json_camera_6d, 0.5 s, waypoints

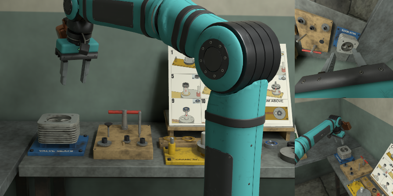R -215 -55 1257, -19 87 46, -84 10 -53, 52. Camera 1354, 2 -97 -26
{"arm": {"position": [-0.215, -0.055, 1.257], "rotation": [0.510, 0.488, -0.709, -0.840, 0.104, -0.532], "gripper": 0.052}}

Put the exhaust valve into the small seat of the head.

{"arm": {"position": [-0.119, 0.024, 1.360], "rotation": [0.524, 0.687, -0.503, -0.779, 0.148, -0.609], "gripper": 0.046}}
